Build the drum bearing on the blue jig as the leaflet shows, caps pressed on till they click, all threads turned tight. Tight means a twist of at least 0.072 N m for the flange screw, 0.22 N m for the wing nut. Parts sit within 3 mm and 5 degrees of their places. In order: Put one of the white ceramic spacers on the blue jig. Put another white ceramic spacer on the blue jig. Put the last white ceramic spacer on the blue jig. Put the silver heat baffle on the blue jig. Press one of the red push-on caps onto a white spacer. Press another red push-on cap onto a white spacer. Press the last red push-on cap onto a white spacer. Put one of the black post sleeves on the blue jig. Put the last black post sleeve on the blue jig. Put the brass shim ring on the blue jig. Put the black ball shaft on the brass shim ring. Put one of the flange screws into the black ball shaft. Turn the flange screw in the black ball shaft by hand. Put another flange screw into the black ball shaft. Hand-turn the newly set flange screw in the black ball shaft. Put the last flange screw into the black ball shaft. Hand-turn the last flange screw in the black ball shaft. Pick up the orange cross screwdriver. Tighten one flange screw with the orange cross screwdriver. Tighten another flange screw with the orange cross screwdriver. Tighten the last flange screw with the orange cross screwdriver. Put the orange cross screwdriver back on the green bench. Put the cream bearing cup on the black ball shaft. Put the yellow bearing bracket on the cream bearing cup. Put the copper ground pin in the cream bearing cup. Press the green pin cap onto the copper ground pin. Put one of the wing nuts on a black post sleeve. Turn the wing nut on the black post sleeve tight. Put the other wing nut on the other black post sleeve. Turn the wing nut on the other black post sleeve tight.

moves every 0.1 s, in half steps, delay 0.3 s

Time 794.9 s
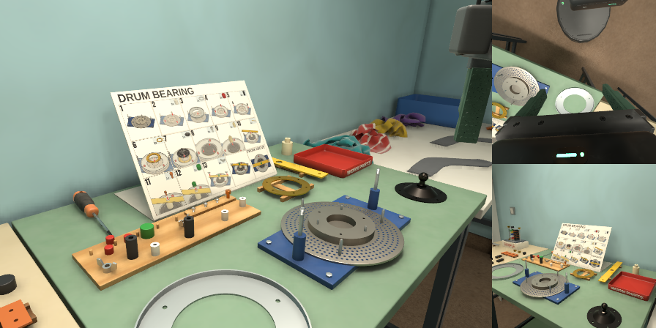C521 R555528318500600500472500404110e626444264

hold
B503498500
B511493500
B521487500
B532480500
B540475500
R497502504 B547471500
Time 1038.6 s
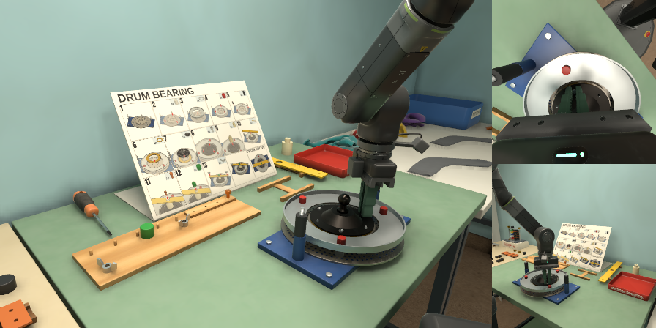C521 R567590409500600500493500400007e570455356

R498502500502614500500
R498502500502614500500
R500502500502616500500
R500500500500616500500
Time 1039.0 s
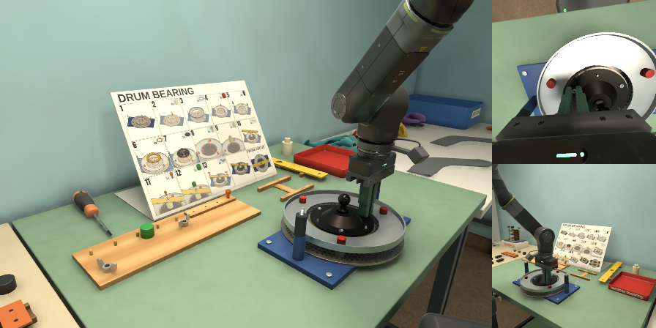C521 R567590409500600500420500440007e570455356

R500500500500614500500
R500502500502614500500
R500502498502614500500
R500502498500614500500
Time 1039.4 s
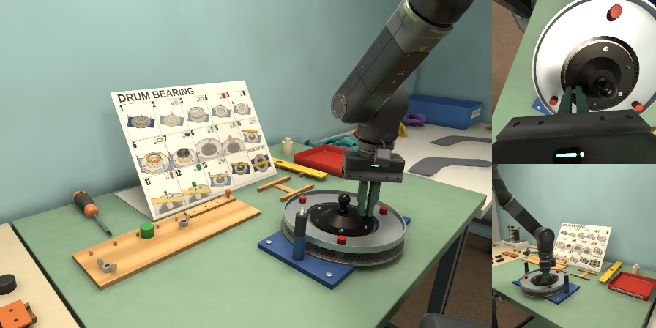C521 R567590409500600499402500522007e570455356

R498502498500614500500
R498502498500614500500
R498502498500614500500
R498502498500606500510
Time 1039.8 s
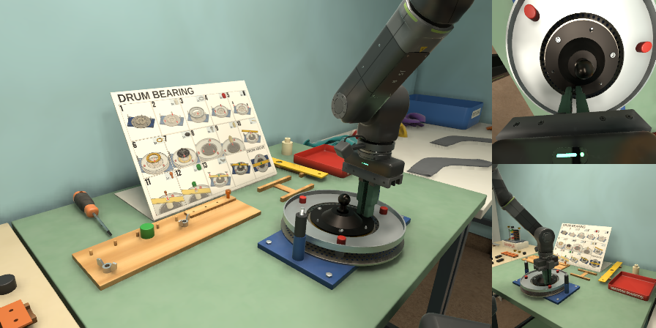C521 R567590409500600500454500589007e570455357

R498500498502566500505
hold
hold
R500500498500500500500
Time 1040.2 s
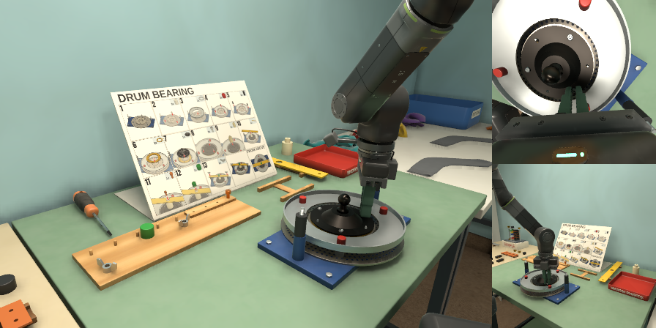C521 R567590409500600500530500595007e570455357

hold
R500500498500492500500
R500498498500456500500
R502496498500418500500
R502496500500402500500
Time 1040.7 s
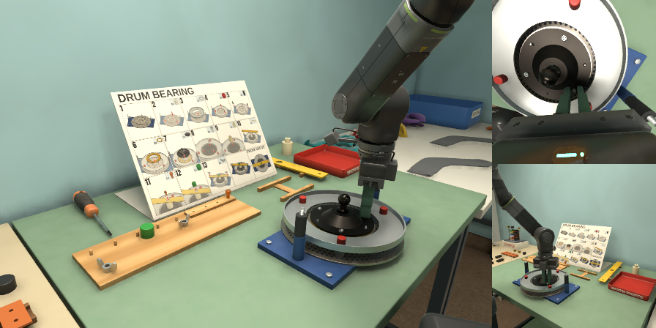C521 R567590409500600500533500594012e570455356

R502498500500398500500
R502500500500398500500
R502502502500398500500
R500502502500396500500
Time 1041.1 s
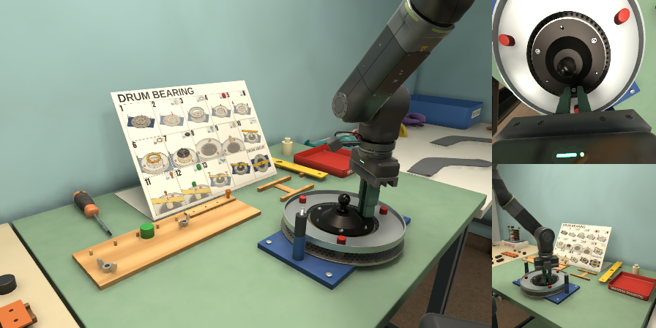C521 R568590409500600500474500597012e570455356

R498502502500396500500
R496500501500398500500
R496500499500406500488
R497500495500440500500
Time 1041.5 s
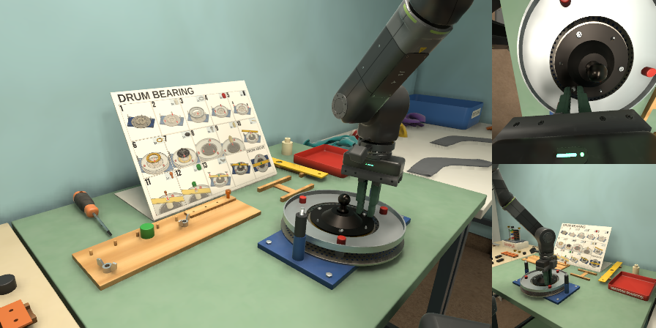C521 R568591410500600500413500550012e570456357

hold
hold
R501502494498508500500
R503502494498548500500
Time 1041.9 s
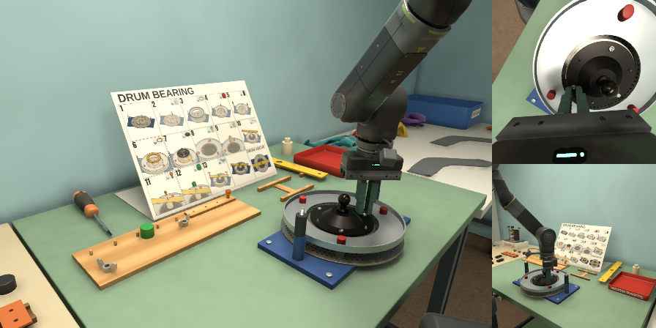C521 R567590411500600501400500496007e570456357

R505502495500590500500
R505502493500610500500
R503502493500614500500
R502502492500614500500
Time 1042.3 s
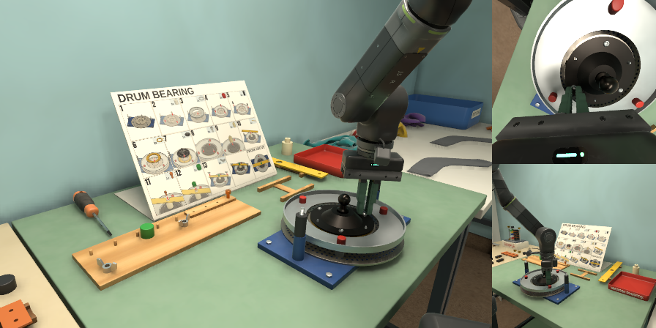C521 R568590411500600500402500520007e570456357

R502502492500614502500
R500502492500614502500
R498502491500614500500
R498502491500614500500
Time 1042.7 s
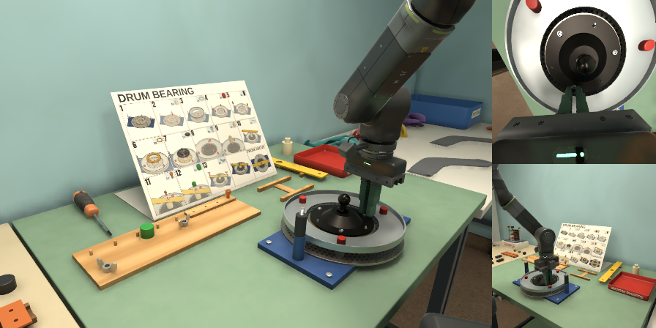C521 R569590410501600500450500586007e570456357

R495502493500614500500
R493502493500616500500
R493502495502608500510
R494502497502566502506
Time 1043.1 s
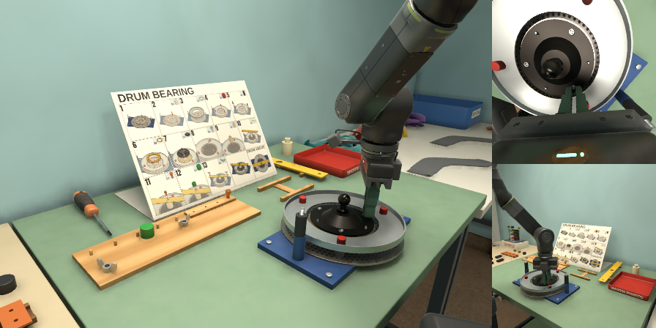C521 R569590408500600500531500595006e571455356

R496502499500524502500
R498502500500506500500
R498500500500494500500
R500498500500456500500
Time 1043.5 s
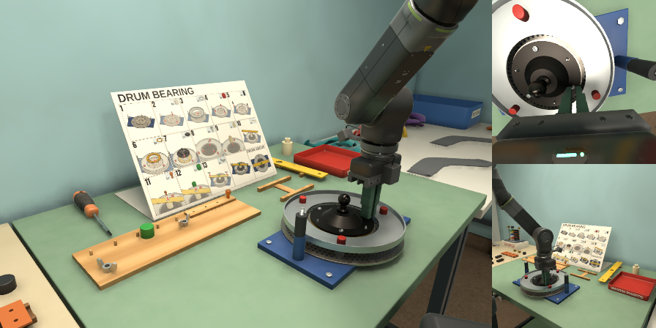C521 R568590408500600500580500560008e570455356

R502498500500416500500
R502498500500398500500
R502498502500394500500
R501498504500392502500
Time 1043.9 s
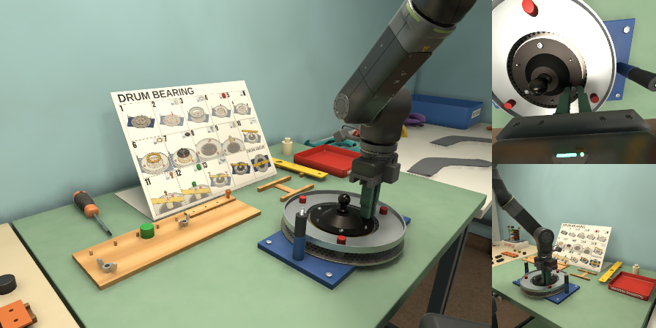C521 R568590408500600500565500576013e570455356

R501498504500392502500
R499500504500394500500
R497500504500394500500
R495502503500392500500
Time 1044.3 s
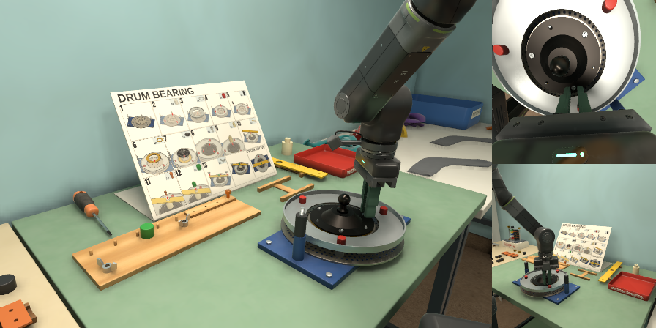C521 R569590409500600500489500599013e571455357

R496502501500392500500
R494500499500394500500
R496498499500402500487
R496500497500438500500
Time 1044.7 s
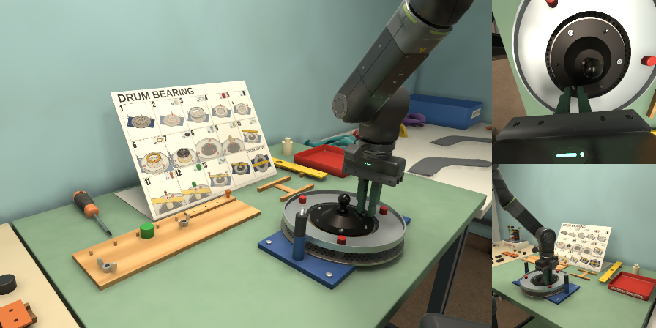C521 R568591410500600500420500560013e570456357

R497502493500478500500
R500502492
hold
hold
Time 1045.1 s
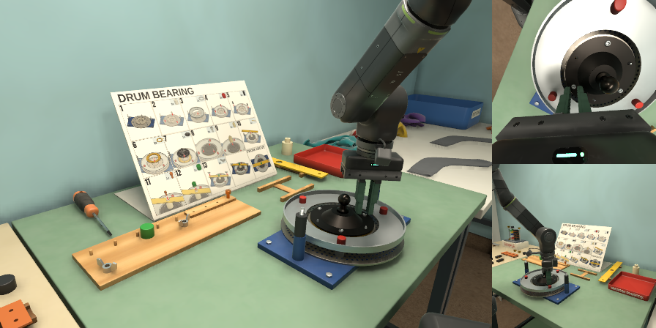C521 R567590411500600501400500507008e570456358

R501502494498508502500
R502502492498546502500
R503502493498586500500
R504502491498606500500
R502502490500610500500
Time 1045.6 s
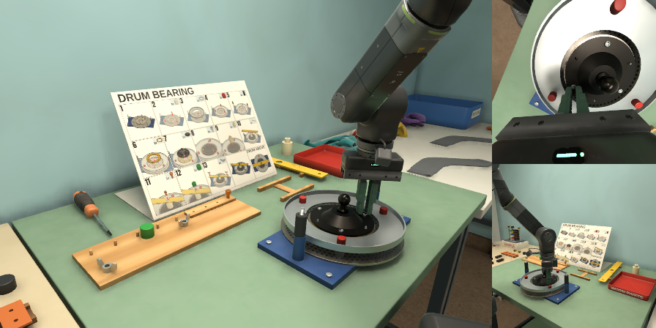C521 R567590411500600501401500513007e570456357

R502502490500610500500
R500502490500610502500
R498502489500610502500
R496502491500610502500
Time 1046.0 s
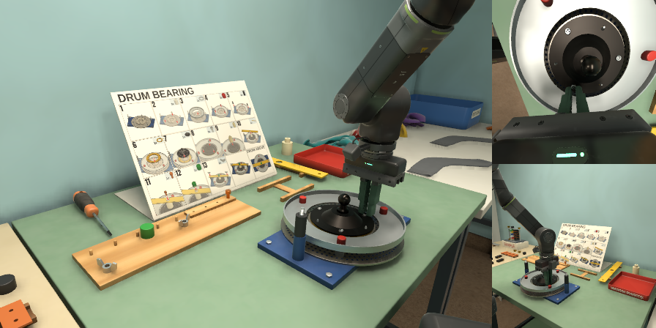C521 R569590410501600501438500578007e570456357

R494502491500608502500
R493502493500608502500
R493502495500610500500
R493502497500604500500
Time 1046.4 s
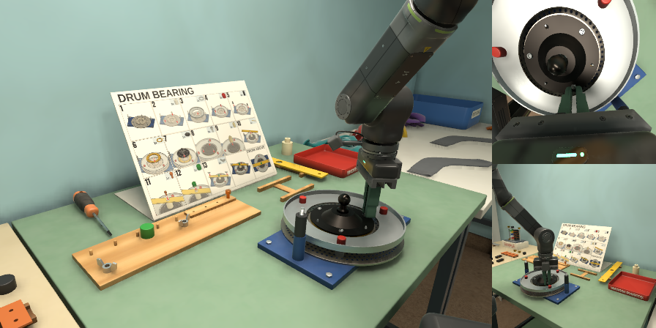C521 R569590409500600500515500599007e571455357

R494502499502564500500
R496502501502524500500
hold
hold
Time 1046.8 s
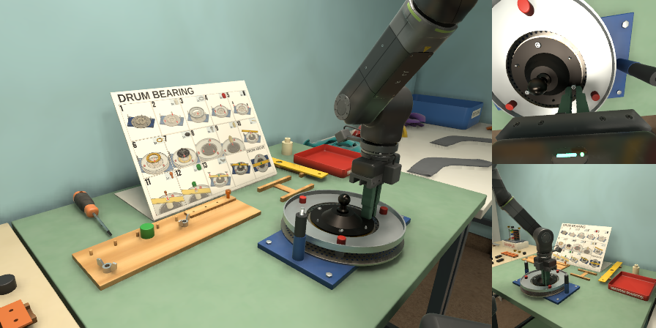C521 R569590407501600499578500563007e570455356

R498500500500500500500
hold
hold
hold
R500500498500500500500
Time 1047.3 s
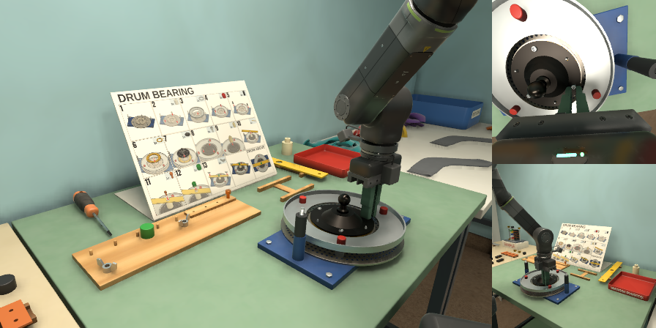C521 R568590407501600499580500560007e570455356

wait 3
R498500498500500500510
R498500498500500500505
hold
hold
R498500498
R500498502502476502500
R499496504502434502500
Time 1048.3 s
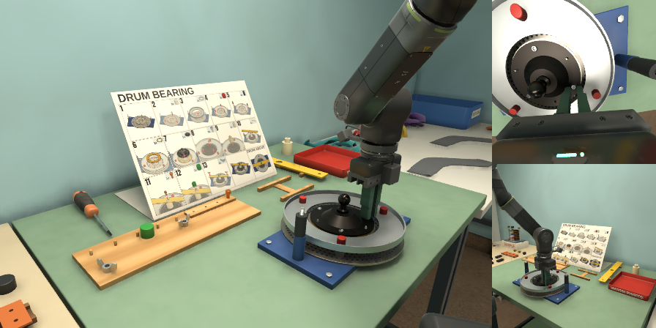C521 R569590407501600499580500560013e570455356

R501496504502404500500
R501498504500396500500
R501500504500396500500
R501500504500396500500
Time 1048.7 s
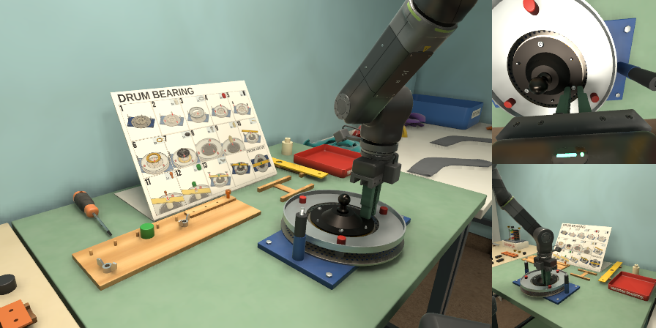C521 R568590408500600500564500577012e570455356

R500500502500396500500
R498500502500396500500
R497502504500396500500
R497502504500396500500
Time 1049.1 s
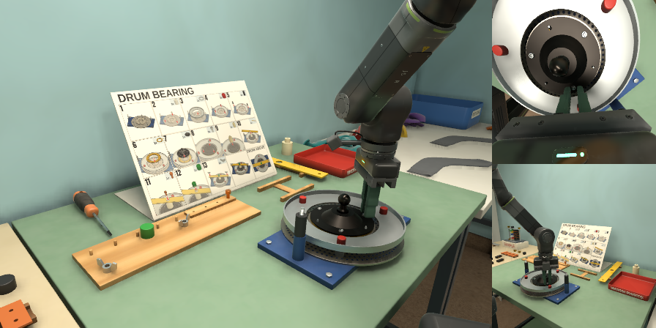C521 R569590409500600500490500600012e570455357

R496500501500396500500
R494498499500398500487
R496498499500424500500
R499500496498466500500
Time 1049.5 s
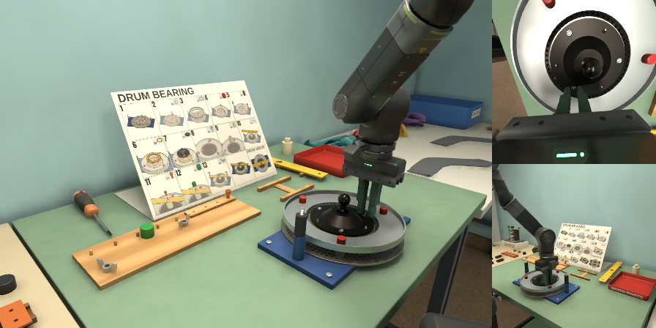C521 R568591410500600500422500563012e570456358

R499502494
R501502496500500500500
R501502494500528500500
R503502494500570500500
